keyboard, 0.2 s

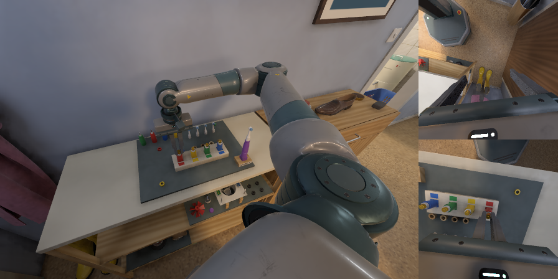R -128 499 446, 0 100 0, -94 0 -35, 13. L -633 342 -117, 0 100 0, -72 0 -70, 128. Base. Head -44 44. Camera 599, 0 70 72, 100 0 0

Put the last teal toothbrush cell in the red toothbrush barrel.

R> f1 z14
